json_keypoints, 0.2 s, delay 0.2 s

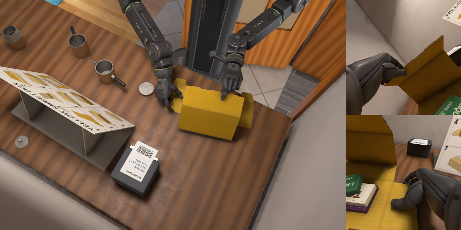R 459 -4 791, 6 59 -80, 99 -12 -1, 33, tips 18 9 104, 14 72 105, 5 37 61, -8 34 54, -18 33 49. L 445 151 917, 82 9 -57, -57 -6 -82, 0, tips 14 -49 102, 13 -59 105, 5 -40 53, -9 -36 47, -18 -35 43. Base. Camera 934 124 1758, -40 -11 -91, -33 94 3
{"right": {"points": [451.3, -74.8, 887.1, 432.7, -0.3, 791.1, 485.3, -6.9, 790.5], "thumb": [17.7, 8.8, 104.5], "index": [14.1, 72.3, 105.3], "middle": [5.1, 36.5, 60.9], "ring": [-8.3, 34.0, 53.9], "little": [-18.3, 32.8, 49.1]}, "left": {"points": [346.4, 141.2, 984.9, 438.9, 150.9, 908.5, 450.2, 152.0, 924.9], "thumb": [14.3, -48.7, 101.7], "index": [13.3, -59.4, 105.4], "middle": [5.4, -39.7, 53.3], "ring": [-8.8, -35.9, 47.2], "little": [-18.3, -34.9, 42.9]}, "base": [0.0, 0.0, 0.000]}

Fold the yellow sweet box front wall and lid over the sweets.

{"right": {"points": [450.3, -73.4, 879.8, 429.7, 0.4, 783.3, 485.0, -6.6, 782.3], "thumb": [12.6, 6.3, 104.5], "index": [13.1, 72.3, 105.3], "middle": [5.1, 36.5, 60.6], "ring": [-8.3, 34.0, 54.3], "little": [-18.1, 32.8, 49.2]}, "left": {"points": [263.3, 133.4, 972.5, 366.2, 143.4, 910.7, 375.0, 144.2, 928.6], "thumb": [15.0, -62.7, 94.5], "index": [15.0, -43.8, 101.3], "middle": [5.9, -38.4, 52.8], "ring": [-9.0, -36.1, 47.2], "little": [-17.7, -34.0, 43.6]}, "base": [-0.2, 0.0, 0.000]}
